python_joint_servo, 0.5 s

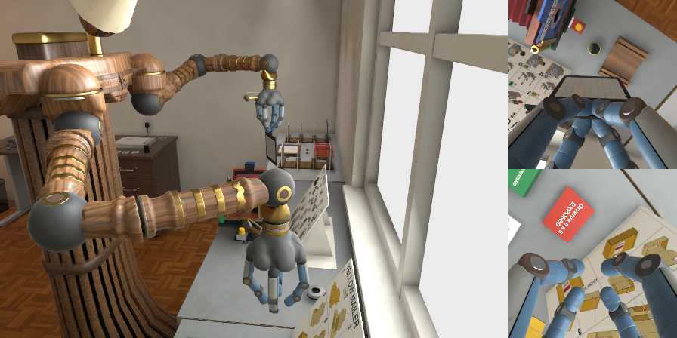R joints 69 81 -90 100 81 -92 32, 657 -459 240, 0 0 -100, 100 -1 0, 36, tips 0 -28 179, 28 0 179, 0 28 179, -28 0 179. L joints 84 102 -83 115 103 -91 16, 544 487 418, 0 0 -100, -96 28 0, 3, tips 0 10 179, 10 1 178, -1 -12 177, -12 -3 178. Torso joints 388. Base. Camera 724 -1199 835, -14 93 -34, 99 14 -2
right.servo_j([1.202, 1.415, -1.563, 1.751, 1.413, -1.603, 0.551])
right.gripper.move(0.036)
right.move_thumb(0.000, -0.028, 0.179)
right.move_index(0.028, 0.000, 0.179)
right.move_middle(0.000, 0.028, 0.179)
right.move_ring(-0.028, 0.000, 0.179)
left.servo_j([1.465, 1.774, -1.444, 2.006, 1.806, -1.592, 0.279])
left.gripper.move(0.003)
left.move_thumb(0.000, 0.010, 0.179)
left.move_index(0.010, 0.001, 0.178)
left.move_middle(-0.001, -0.012, 0.177)
left.move_ring(-0.012, -0.003, 0.178)
torso.move(0.388)
base.move(0.000, 0.000, 0.000)

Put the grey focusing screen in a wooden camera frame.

right.servo_j([1.202, 1.416, -1.561, 1.752, 1.414, -1.604, 0.552])
right.move_index(0.029, 0.000, 0.179)
left.servo_j([1.384, 1.898, -1.354, 2.139, 1.971, -1.559, 0.828])
left.gripper.move(0.000)
left.move_thumb(-0.001, -0.013, 0.164)
left.move_index(-0.020, -0.001, 0.156)
left.move_middle(0.005, 0.014, 0.159)
left.move_ring(0.016, 0.007, 0.158)
torso.move(0.387)
